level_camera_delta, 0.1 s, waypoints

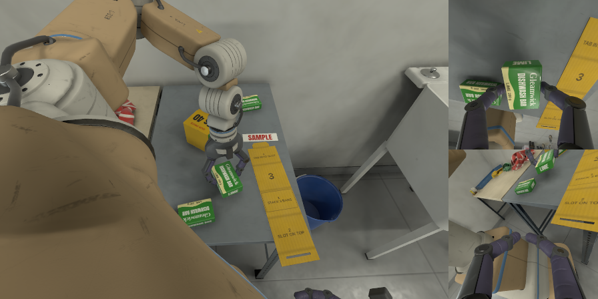R 142 508 34, -79 45 42, 62 54 57, 7, tips 0 -13 145, 0 11 145. L 4 509 313, 5 99 -13, 92 1 38, 52, tips 0 34 146, 0 -34 146. Base. Head 53 51. Camera 1372, 0 78 62, 100 0 0

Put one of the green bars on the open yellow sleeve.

R500500499500500500506t500497502i500503502 L573499481500414499485t500482496i500526493 B500500500 E497500
